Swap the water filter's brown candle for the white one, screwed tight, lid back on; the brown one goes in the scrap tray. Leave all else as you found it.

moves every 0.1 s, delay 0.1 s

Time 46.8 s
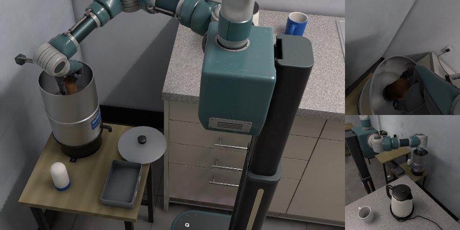C547 R413726494500600500512500599055t515512624i524582626m507582625r490540566l478539559e466657525

hold
Rt500502500i500498500m500498500
Rt500508500i500492500m500492500
Rt500504500i500495500m500495500
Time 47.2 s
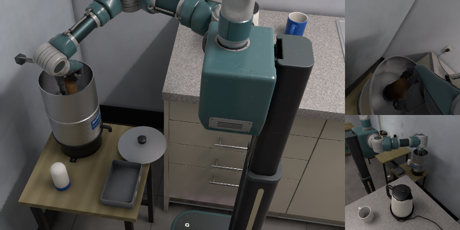C547 R414726494500600500512500599050t515514625i524579626m507579625r490540566l478539559e466657525

Rt500510499i499495500m500495499r500501499l501500499
Rt502526494i499488498m499490497r500500497l501501498
Rt504541486i498480495m499482493l501500497
R501499499500498500500t504542484i498478494m499481493r500500497l501500497
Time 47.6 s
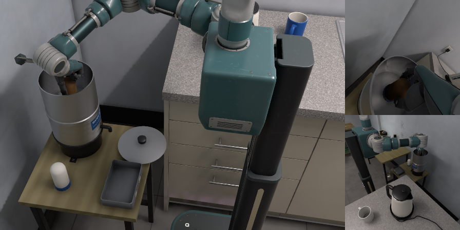C547 R413726494500600500512500599043t515518624i524577625m506576625r490540564l479539557e466657525

R501499499500486500500t504544484i497475494m500478493r500500497
R501498500500472500500r500500497l500500498e508488512
R501498500500457501500t504543483r500500497l500500498
R500498499501447501500i498477494m499479493r500500497l500500498
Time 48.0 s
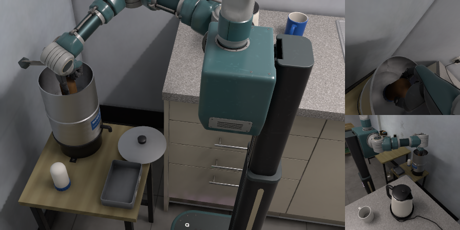C547 R413726494500600499476501597042t515518624i524576625m506575625r490540560l479539554e470653531

R500498499501443501500t503540485i498478494m499481493r500501497l500501498e529488533
R500498499501442500500t503538487i498480495m500482494l500501498
R500498499500442500500t503537488e537494534
R500497499500442501500t502536489i498481496m500483495r500501499l500501499
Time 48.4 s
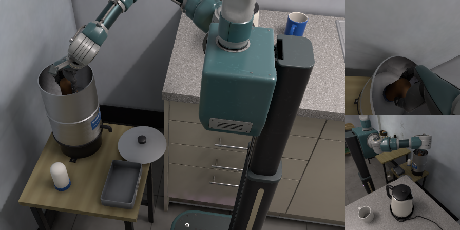C547 R414726494501600500412501547042t515518624i524576625m506575625r490541557l479540552e484649544

R501497499500445501500t502535489m500484495e534494525
R501497499500449501500t502534489i498482496r499501499l500501499
R500497499500457501500t502533490r499501499e515486508
R500497499499465501500
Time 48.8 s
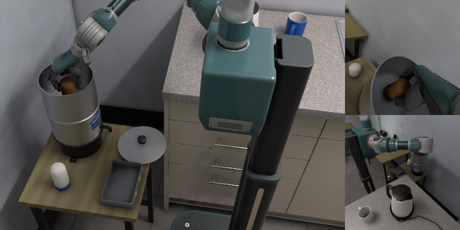C547 R414726494501600501405501470043t515518624i525577626m506576625r490542556l478542551e494646552

R500496499500469501500
R500496499500471501500t503534490r500501499e503507503
R500496499500472501500e503522505
R500497499500470500500e501530504
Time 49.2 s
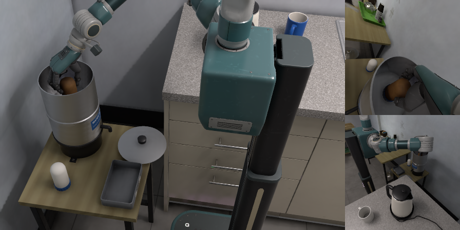C547 R414726494501600500421501438043t515518624i525576626m506576625r490543556l478542551e495648552

R500497499500466500500
R501497499500459500500
R501497499500452501500
R501497499500446500500
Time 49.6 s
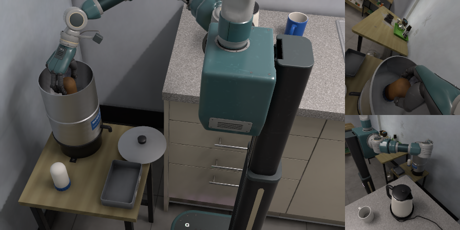C547 R413726494500600500467500405043t516518624i525577626m506576625r490543556l478542551e491658550

R502496498500442500500
R502496498500441500500t501534489i497480495m500483494e457508461
R503496498501441500500e459502457
R503496498501441500500e460496453
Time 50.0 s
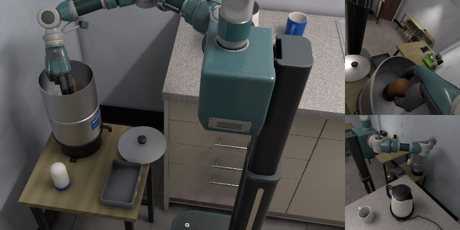C547 R413726494499600500548500412043t515518624i525577625m507576625r490543556l478542551e475663536

R503496498501441499500t502536488m499482494e465494452
R503495498502441499500e471493455
R503495499502441500500e478493463
R503495499502447500500
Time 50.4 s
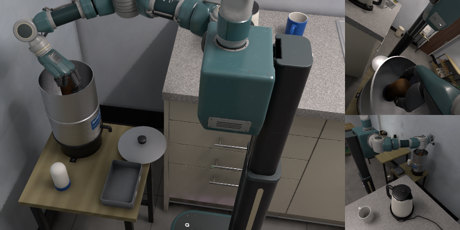C547 R413726494499600499597501476042t515518624i524576625m506575625r490543556l478542551e464660521

R503495499502456499500
R502497500502472499500
hold
hold
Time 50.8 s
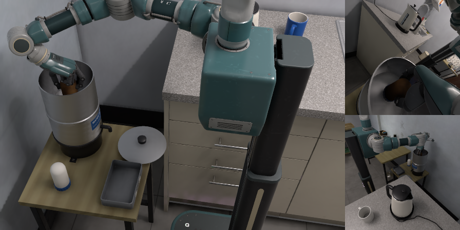C547 R413725494500600499598500519042t514518624i524576625m506576625r490543556l478542551e461658516

R501499499501500500500
hold
R501493498501501500500
R501486499500503500500
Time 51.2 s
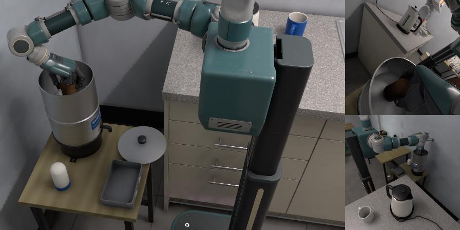C547 R413724494500600500598500518042t514518624i524576625m506576625r490543556l478542551e461658516

R502475499500509500500
R502465499500517500500e502485504
R501454499500529500500e506480508
R501448498500539500500e508479512
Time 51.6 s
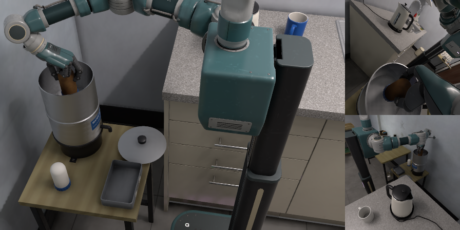C547 R413711494500600500600500494042t514518624i524576625m506576625r490543556l478542551e463652519

R505449495500545500500t504536488e514481521
R509454491500548500500e520483529
R517465482499549500500e529485538
R525477473499550500500e536488543
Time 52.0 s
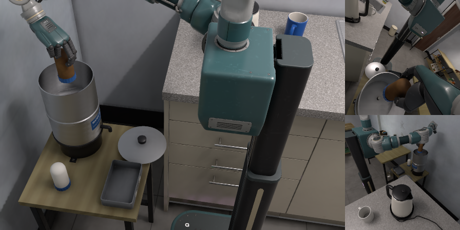C547 R417692490500600501574501433042t515518624i524576625m506575625r490543556l478542551e472644531

R532487465499550500500e540493543
R535493460499549500500e542495539
R536500459499548500500e541491532
R534507460499547500500e536488524
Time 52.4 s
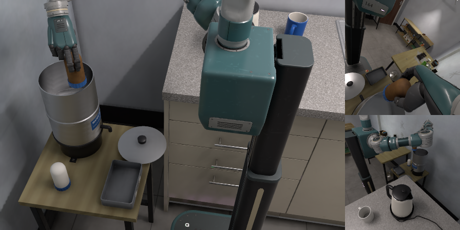C547 R430689476500600501513501401042t515518624i524576625m506575625r490543556l478542551e489640547

R530513465499543501500e528489516
R524516471499537501500e519486508
R519519478499530501500e511485502
R515520483499526500500e504485497
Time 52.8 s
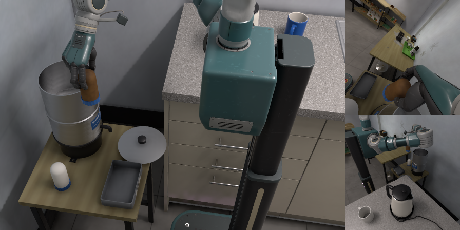C547 R441697463500600501455501411042t515518624i524576625m506575625r490543556l478542551e497633550

R513521486499523500500e499487494
R511520488500521500500
R511521488500520500500
R511523488500521500500
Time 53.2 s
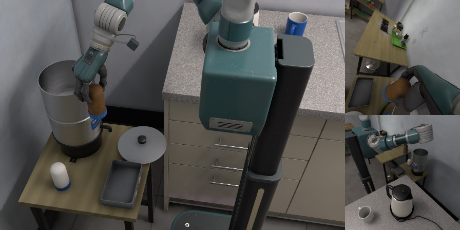C547 R445705459500600501433500426042t515518624i524576625m506575625r490543556l478542551e495629547

R512528487500524499500
R512531486500528500500
R514536483500533500500
R516541481500538500500
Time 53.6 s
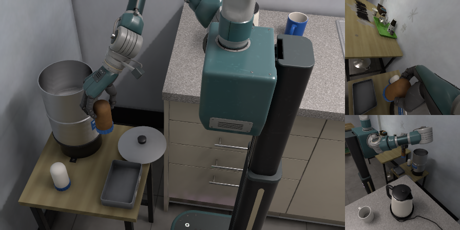C547 R450718454501600501409501458042t515518624i524576625m506575625r490543556l478542551e482639541

R517545479500541500500e448549450
R518547479500542501500
R517549481501540501500
R516551484501536500500t504536488i497480495m501483494e480564448
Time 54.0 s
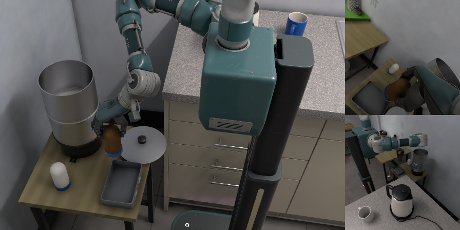C547 R457740445500600500402500521042t515518624i524576625m506575625r490543556l478542551e463663519

R511553489501529500500e492556460
R507553494501523500500e501548473
R504545498500516500500e505536484
R502534499500510500500
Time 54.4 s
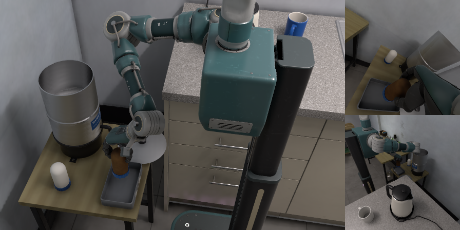C547 R459759443500600500412500548043t515518624i524576625m507575625r490543556l478542551e462684506

R501520499500505501500
hold
R500500499
R500499499
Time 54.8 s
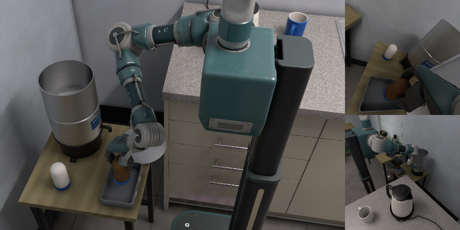C547 R459764443500600500414500552043t515518624i524576625m507575625r490543556l478542551e463688505

R500500499
R501508499e504508502
R501518499t504537488i497479495e510519504
R501524500e511521503
R501525500e508516499
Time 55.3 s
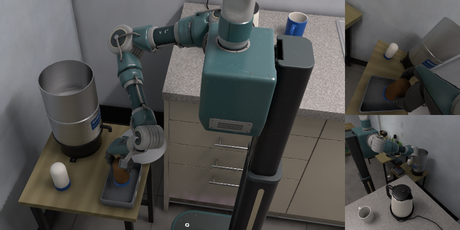C547 R459770443500600500414500552043t515518624i524576625m507575625r490543556l478542551e466694505

R501521499
R501516499
R501508499
hold
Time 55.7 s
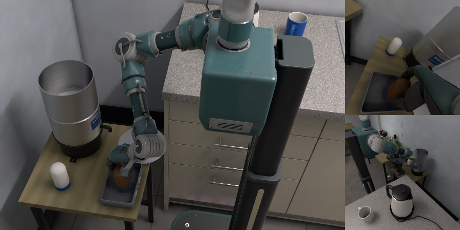C547 R459778443500600500414500552043t516518624i524576625m507575625r490543556l478542551e468698504

hold
Rt504532490i497482496m499485495
Rt501514498i499492499m500494499
Rt500499500i500501500m501500500
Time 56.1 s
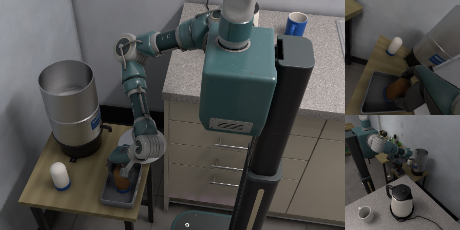C547 R459778443500600499414500552043t516518624i524577625m507576625r490543556l478542551e468698505

R501498499t500499500i500501500m501501500
R501491499t500499500i500501500m500501500
R501480499t500499500i500502500m500502500
R500466499t500496500i500504500m500504500r500500501e492482505
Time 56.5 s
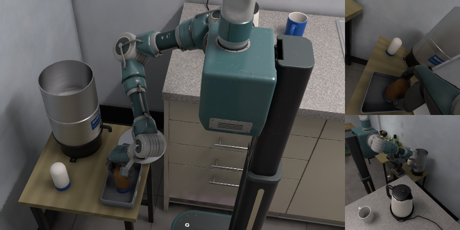C547 R459774443500600499414500552048t516515625i524579626m507578625r490543556l478542551e467696505

R495457500t500490500i500509500m500509500r500499502l500499501e490475506
R476465500501501500500i499509500m499509500r500498506l501498505e491475507
R457480500501503499500i499504500m499505500r500499504l500499504e493479506
R446492501500503499500t500499500r500499506l500499503e494482503
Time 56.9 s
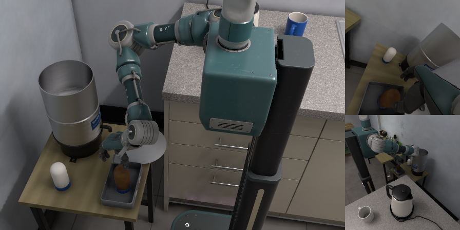C547 R450760443500600500415500553066t515506625i524588626m507587625r490541560l478540555e463687508

R443497501500503500500r500499505l501498503e495486500
R443500501500503501500l501499503e495490496
R443500501500503501500r500500502e495493492
R443500502500503501500l500500501e495495490
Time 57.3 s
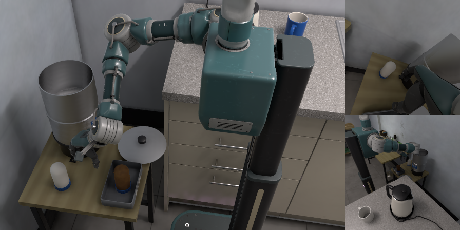C547 R425760444500600500418500557066t515506625i524587626m506587625r490540565l479539558e461682506

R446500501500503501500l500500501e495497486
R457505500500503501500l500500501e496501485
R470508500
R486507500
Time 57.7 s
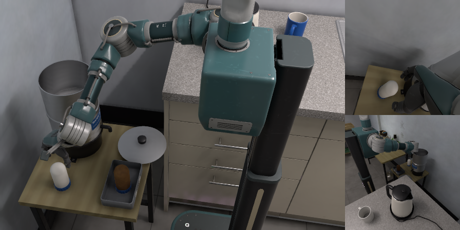C547 R406762445500600500420500560066t515506625i524587626m506587625r490540566l478539559e459682500

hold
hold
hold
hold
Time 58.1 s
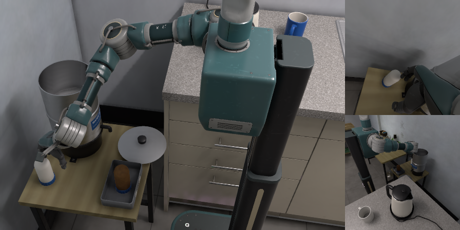C547 R405763445500600500420500560066t515506625i524587626m506587625r490540566l478539559e459682500

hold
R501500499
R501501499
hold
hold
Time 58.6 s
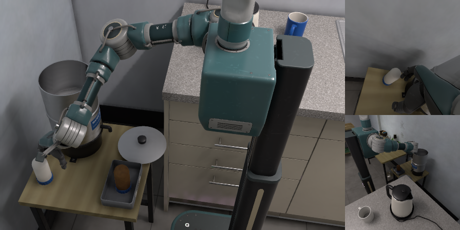C547 R405763445500600500420500560066t515506625i524587626m506587625r490540566l478539559e459683499

hold
R488499504500505500500t500502500m500499500
R474500509500510500500t500508500i500497500m500496500r500500499l501501499
R464503512500514500500t500502500i500499500m500499500r500500501l500500501
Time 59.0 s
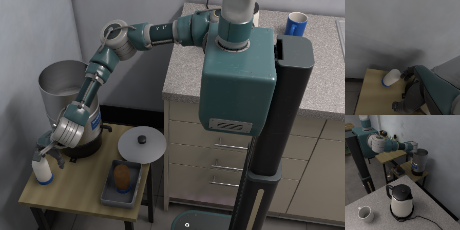C547 R400763447500600500424500565062t515509625i524587626m506586625r490540566l479539559e459683497

R463507511500514500500t500498500r500500501l500500501e497506470
R475521508500510500500e501512470
R490534503m500501500
R500534501
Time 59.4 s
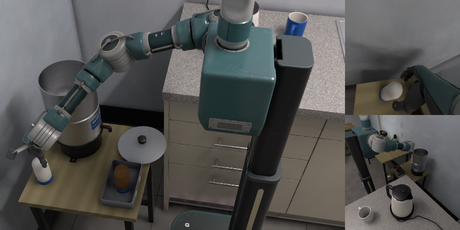C547 R389772451501600500434501575063t515507625i524586626m506586625r490540566l478539560e459689486

R501525500e508522487
R501512500e505516492
R502505499
hold
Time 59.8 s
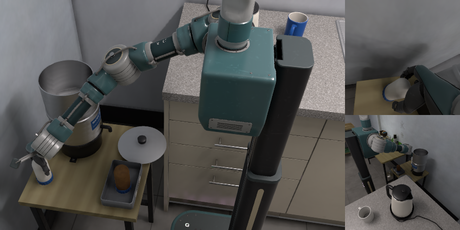C547 R389778451500600500434501575064t515507625i524586626m506586625r490540566l478539560e462694483

hold
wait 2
R501498500
hold
hold
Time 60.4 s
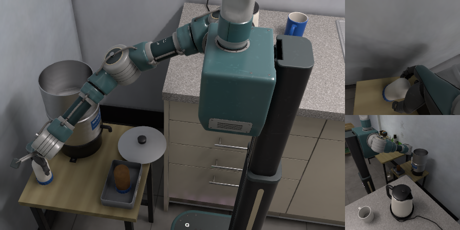C547 R389778451500600500434500575064t515507625i524586626m506586625r490540566l478539560e462694484

hold
Rt500505500i500495500m500494500
Rt500510500i500490500m500489500
Rt500511500i500489500m500488500
Rt500510500i500489500m500493500
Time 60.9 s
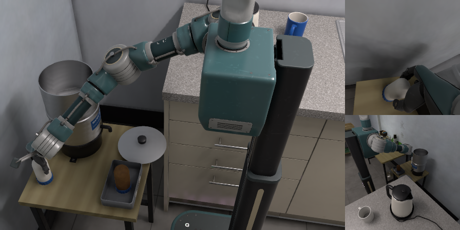C547 R389778451500600500434500575047t515515625i524578626m506576625r490540566l478539560e462694484

Rt500498500i500499500m500499500
Rt501515497i499492498m500493497r500500498l501500499
Rt503533491i498484496m499485495r500500497l501500497
Rt504545484i498477494m499480492r500500497
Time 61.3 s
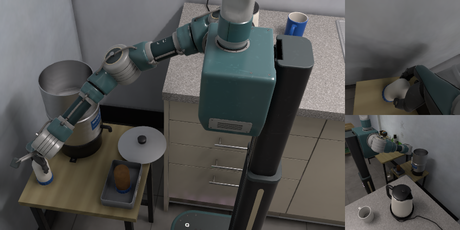C547 R389778451500600500434500575044t515517624i524577625m506574625r490540565l479539558e462694484

R501494499t504543485r500500497l501500497
R501485500t504544483i497475493m500477492r500500497
R500471500500498500500r500500497l501501498
R501457500500495500500r500500497l500500498
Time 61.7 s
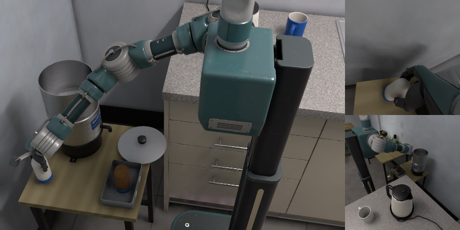C547 R389773451500600500433500575043t515518624i524577625m506574625r490540561l480539555e461692487

R501446500500486500500t504542484i498476494m499478492l500500498e492468533
R501442501500473500500t503540486i498477495m499479493r500501497l500500498e495461544
R502440503500461500500t503538487i498478495m500481493l500501498e500459551
R503440503500453500500t503535489i497480496m500482494e508460555
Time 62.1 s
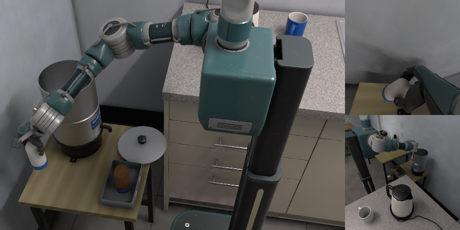C547 R389750452500600500412500547043t515518624i525576625m506574625r490541558l479540552e459677505

R503441503500449500500t503534490r500501498l500501499e512462550
R502443502500449500500t502532491i497481496m500483495l500501499e514463542
R502448502500453500500t502531491i498482496m500484495r499501499e515468534
R501455501499459500500r499502499l500501499e511476522
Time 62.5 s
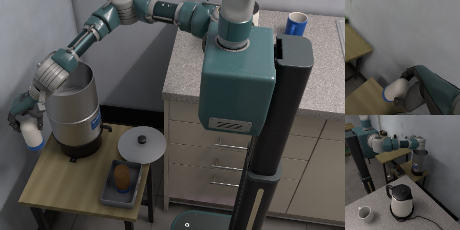C547 R390727453500600501402500478043t516517624i524577626m506574625r490542556l478541551e465661523

R501462501499465500500t502531492e508483515
R500466501499469501500t502534490i498481495m500483494
R501467501499471500500t502535489i498480495m500482494
R501466501500472500500t503536489
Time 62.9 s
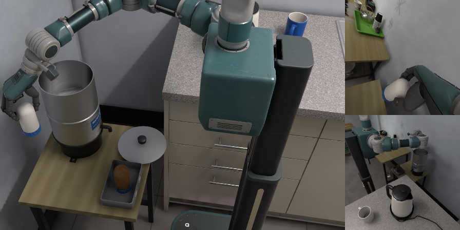C547 R391713454500600500423500436043t515517624i525576625m506574625r490543556l478542550e468656528

R503466501500469500500t503537488
R503464502500464500500
R505462506500458500500
R509462512500453500500
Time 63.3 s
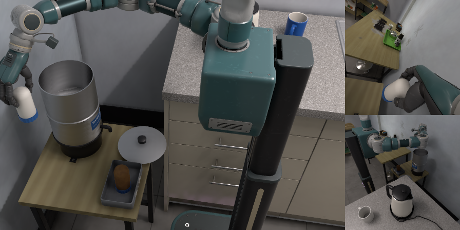C547 R392698456500600500464500407043t515517624i525576625m506574625r490543556l478542550e466656524

R514469520500449500500e486492474
R520480529500446500500e488491475
R524491537501445500500e491491478
R527497542501446500500t503536489
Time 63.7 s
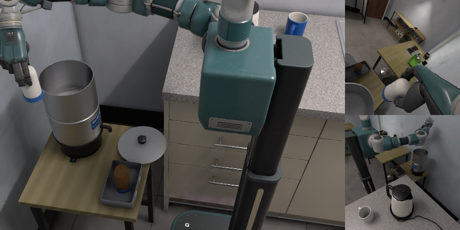C547 R400688470499600499547500412043t515517624i525576625m506574625r490543556l478542550e461653516

R525499539501452500500
R520501530501461499500e499483491
R516500524502468500500e501467494
R514498523502472501500e502460494
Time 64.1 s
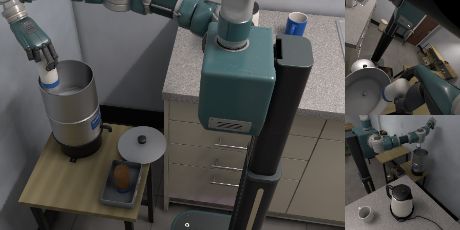C547 R406689482500600499583500445043t515517624i525576625m506574625r490543556l478542550e461646514

R515502524502468500500e505463491
R516508526501460500500e503470490
R515514523501457500500e503483496
R511520515501462500500e500497499
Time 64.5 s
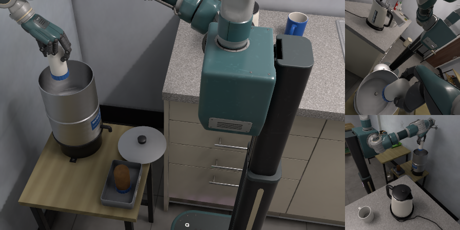C547 R413693493500600499600500501043t515517624i525576625m506574625r490543556l478542550e464633513

R506519507501473500500e497503498
R502511501501487500500
R501502498501496500500
hold
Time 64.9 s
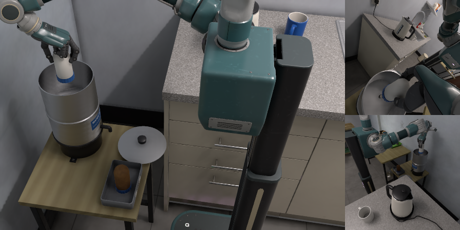C547 R413697494500600500598500519043t515517624i525576625m506574625r490543556l478542550e463633513

hold
hold
hold
R502499499
R502499498
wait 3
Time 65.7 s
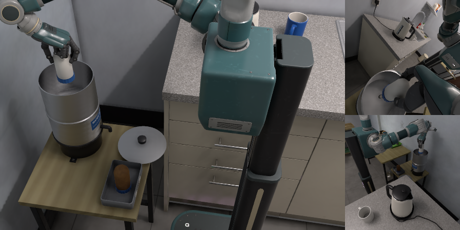C547 R414697494500600500598500519043t515517624i525576625m506574625r490543556l478542550e463633513

R501513499
R501530498t504535489i496480495m501483494
R501545498e492525497
R501550498e492526495
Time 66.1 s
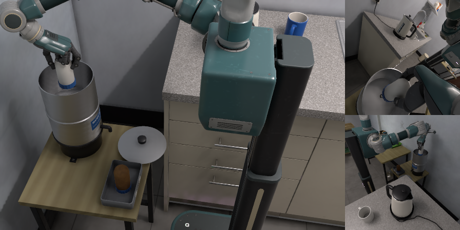C547 R414709494500600500598500519043t516517624i523576625m507574625r490543556l478542550e462639513

R501544498t503538488i498479495m499482494e493525495
R502533499t503539487e495520496
R502522499
R502515499
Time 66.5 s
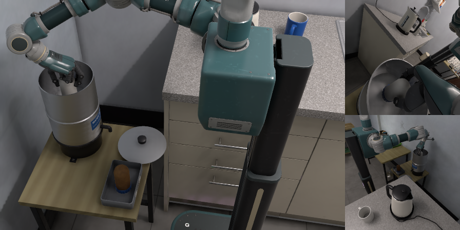C547 R414724494500600500598500519043t516517624i524576625m506573625r490543556l478542550e460647512

R501508499t503538488
R501502499
hold
hold
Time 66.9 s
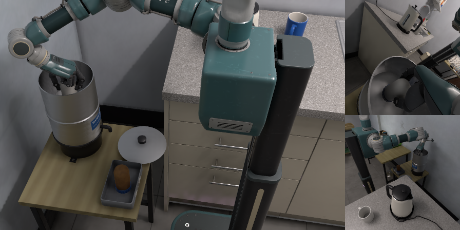C547 R414726494500600500598500519043t516517624i524576625m506573625r490543556l478542550e460648511

R501502499500516500500t502537488m500483494
R501502499500534500500
R501502500499548500500
R502502501499557500500
